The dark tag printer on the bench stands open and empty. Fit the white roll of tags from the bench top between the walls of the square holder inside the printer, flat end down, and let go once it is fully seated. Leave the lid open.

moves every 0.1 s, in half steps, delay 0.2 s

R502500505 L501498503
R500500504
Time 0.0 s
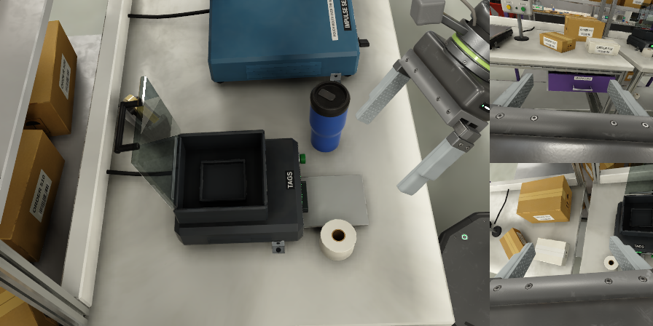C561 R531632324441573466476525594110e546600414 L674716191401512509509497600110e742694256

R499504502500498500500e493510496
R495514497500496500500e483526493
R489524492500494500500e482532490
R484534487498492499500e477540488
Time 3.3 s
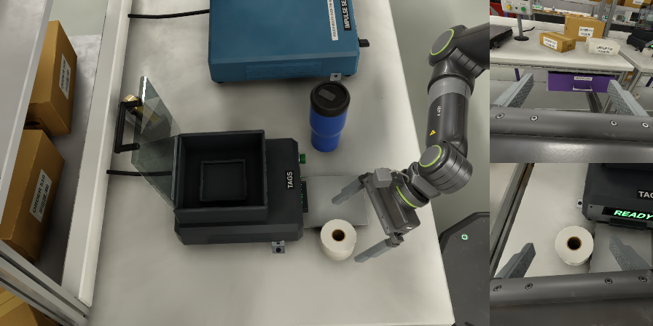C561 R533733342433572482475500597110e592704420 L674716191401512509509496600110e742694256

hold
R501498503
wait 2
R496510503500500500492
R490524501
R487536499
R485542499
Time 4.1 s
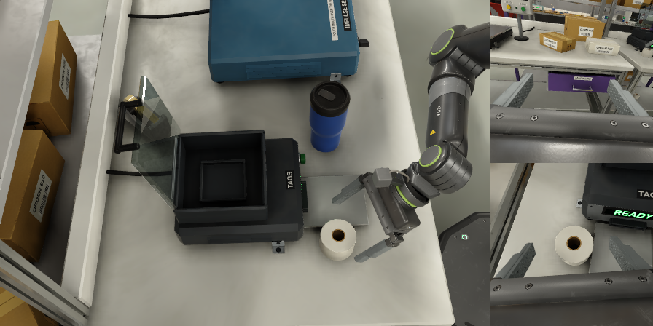C561 R532734342433572482475500597110e593704420 L674716191401512509509496600110e742694256

R485540499
R487534499
R491524500
R495516502
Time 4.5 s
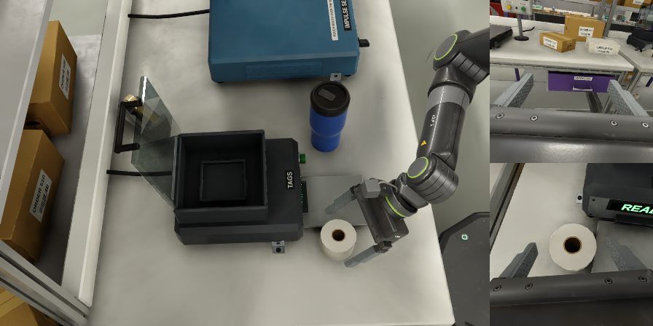C561 R529743341433572482475500597102e595706418 L674716191401512509509496600110e742694256

R497506501
hold
hold
hold
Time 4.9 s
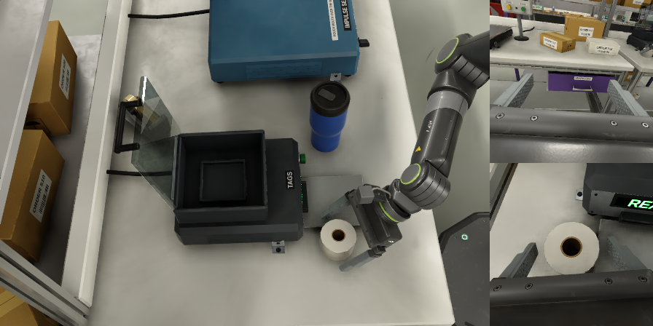C561 R527746341433572482475500597102e595706417 L674716191401512509509496600110e742694256

R501500503500500500460
R501500503500500500460
R501500503500500500460
hold
R499500502500500500462
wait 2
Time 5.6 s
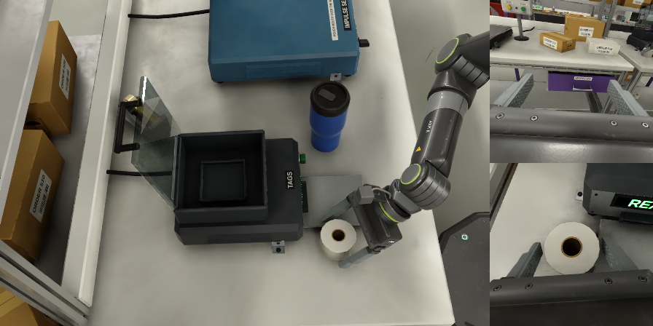C561 R527746341433572482474500597073e595706417 L674716191401512509509496600110e742694256

hold
hold
hold
R502480501
R504458500
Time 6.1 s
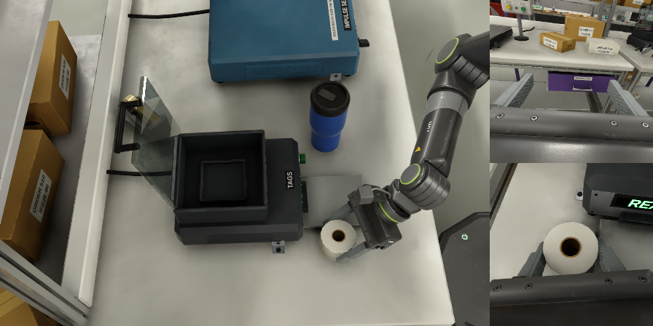C561 R527746341433572482474500597068e595706417 L674716191401512509509496600110e742694256

R504434500499502502500
R504416500
R505402498500506500500
R502396501500508500500
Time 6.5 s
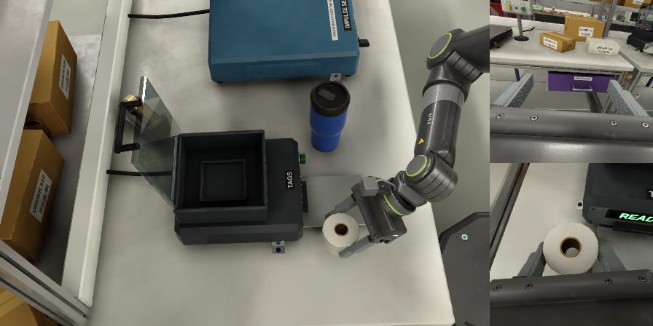C561 R528733341433572483475500597067e588703419 L674716191401512509509496600110e742694256

R487398507500512500500
R470406518500514500500
R442432532500516500500
R420460543500518500500
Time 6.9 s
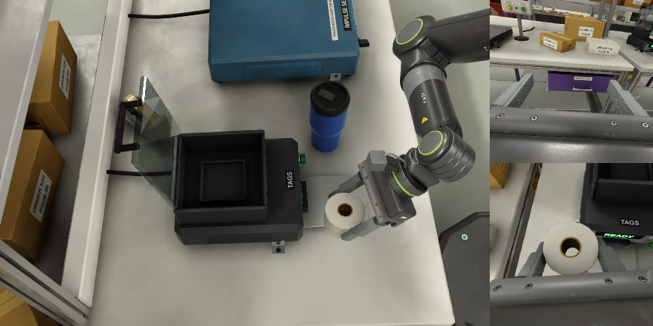C561 R525711342432572488483500599067e566688420 L674716191401512509509496600110e742694256

R410480548500518500500
R407492549499516502500
R407496549501514503500
R407496549502512501500
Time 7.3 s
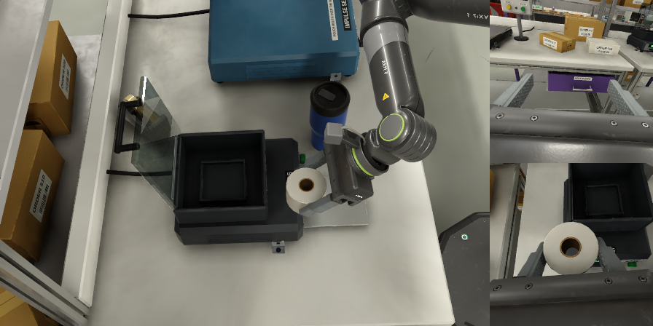C561 R506706352431572497497500600067e550658426 L673716191401512509509496600110e742694256

R408494548500510500500
R410498548500508500500
R416512545
R426528539499502502500
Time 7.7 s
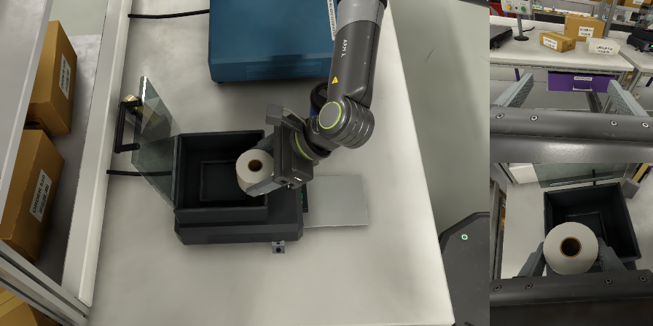C561 R484706362431572504505500600067e546643426 L674716191401512509509496600110e742694256

R453544527
R478552515
R494544506
R502530501
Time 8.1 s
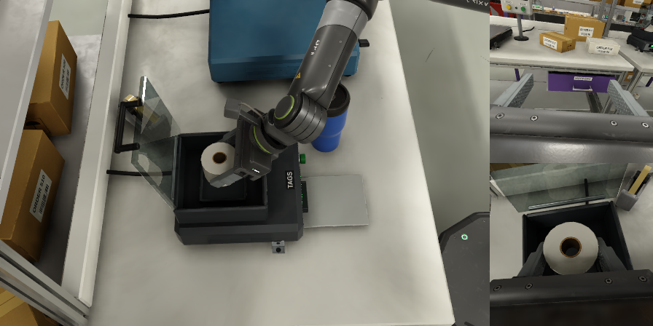C561 R472716368431572504506501600067e549654425 L673716191401513509509496600110e742694256

R505514498
hold
hold
hold
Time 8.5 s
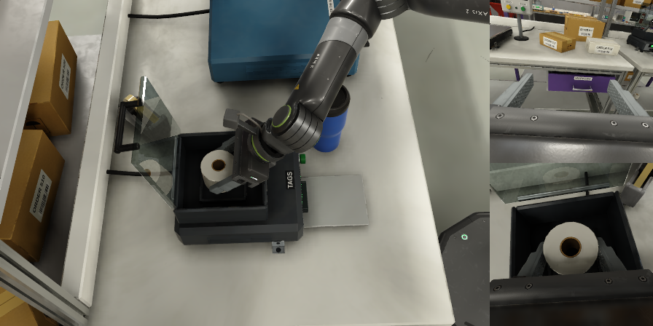C561 R472720368431572504506500600067e550661424 L673716191401512509509496600110e742694256

hold
hold
R505494503
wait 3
R504498500
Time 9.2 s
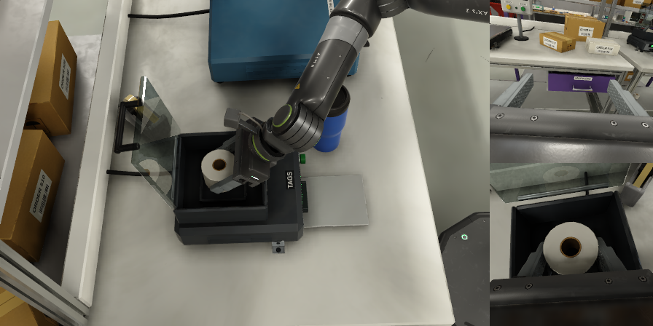C561 R472720368431572504506500600067e550660425 L673716191401512509509496600110e742694256

R504504500
R504506500
R504506502
R504506502
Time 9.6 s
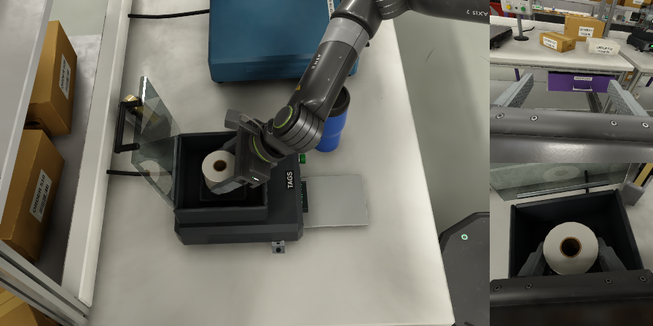C561 R472721368431572504506500600067e551661425 L673716191401512509509496600110e742694256

R502508501
R502508501
R504506502
R504506500
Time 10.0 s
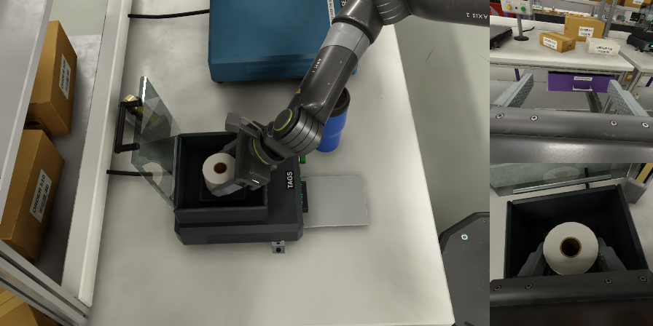C561 R472724368431572504506500600067e551664424 L673716191401512509509496600110e742694256

R504508500
R504496502
hold
hold
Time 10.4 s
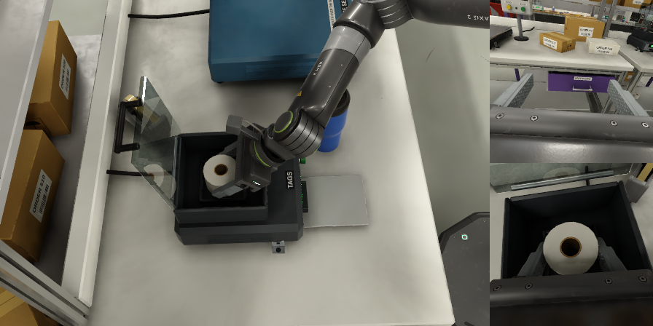C561 R473724368431572504506500600067e552665424 L674716191401512509509496600110e742694256

hold
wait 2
R502498501500500500527
hold
hold
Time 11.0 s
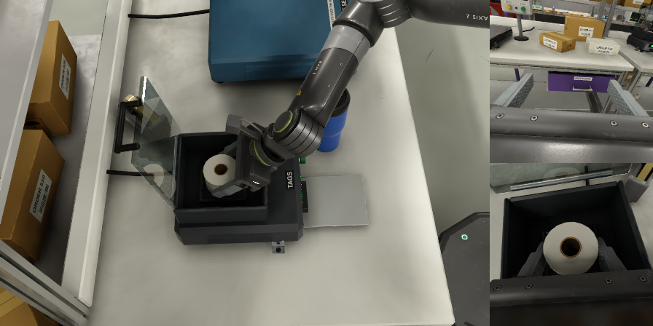C561 R472724368431572504506500600067e552665424 L673716191401512509509496600110e742694256

hold
hold
hold
hold
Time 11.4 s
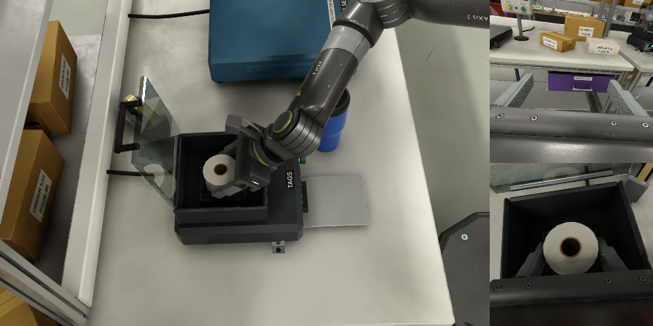C561 R472724368431572504506500600085e552665424 L674716191401512509509496600110e742694256

hold
R504496502
R504486502
R502472501
R502456501
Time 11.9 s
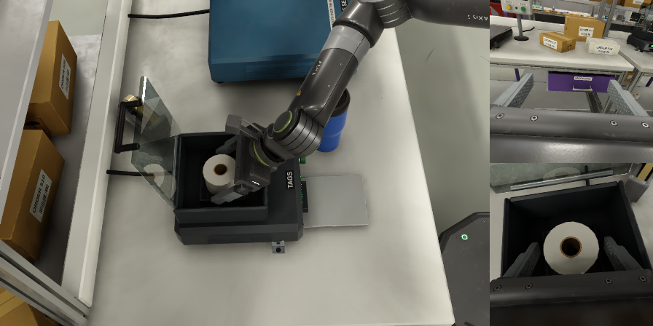C561 R472724368431572504506500600094e551664424 L673716191401512509509496600110e742694256

R504440502
R504432502
R502430501
R502440501
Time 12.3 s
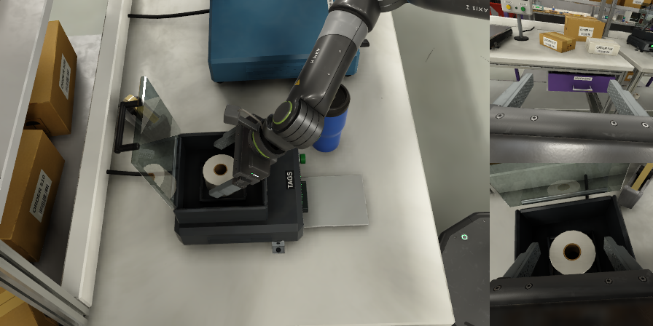C561 R472714368431572504506500600094e547649426 L673716191401512509509496600110e742694256

R504454502
R504474502
R502488501
hold
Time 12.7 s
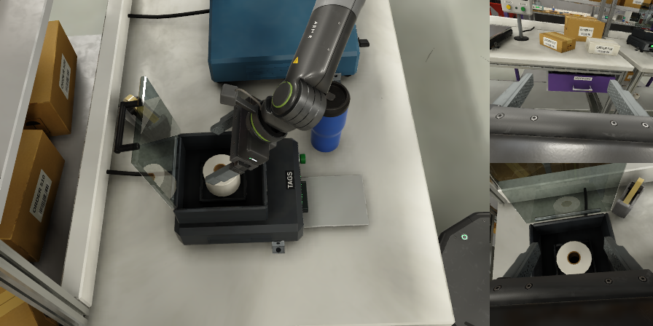C561 R472702368431572504506500600094e544632424 L674716191401512509509496600110e742694256

R503498504
hold
hold
hold
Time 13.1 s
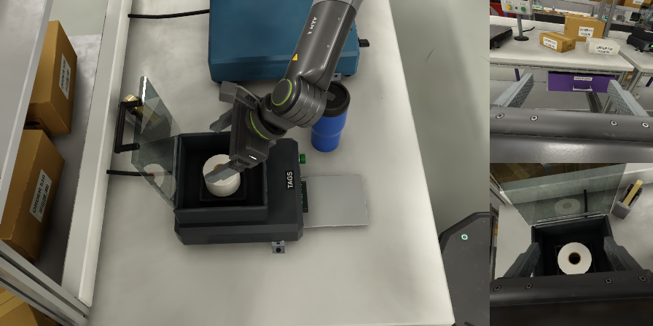C561 R472702368431572504506500600094e544632424 L673716191401512509509496600110e742694256

hold
hold
hold
hold
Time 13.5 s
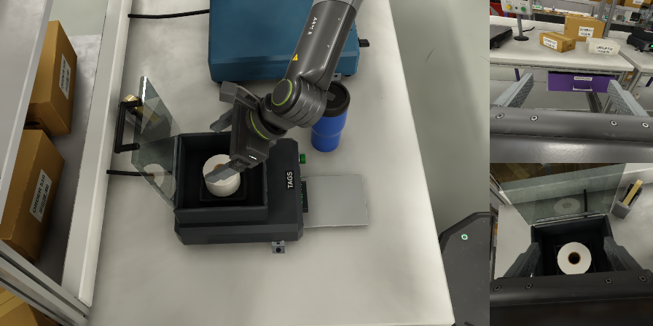C561 R472702368431572504506500600094e544632424 L674716191401512509509496600110e742694256

hold
hold
hold
hold
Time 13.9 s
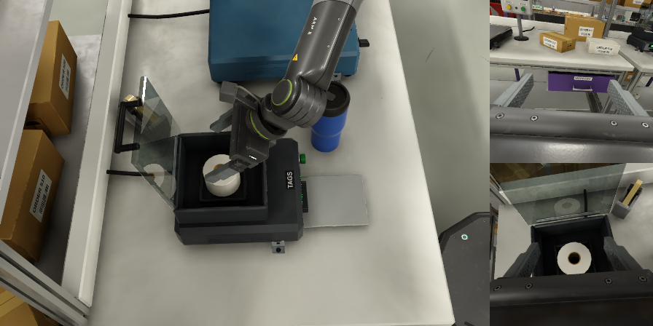C561 R472702368431572504506500600094e544632424 L673716191401512509509496600110e742694256

done
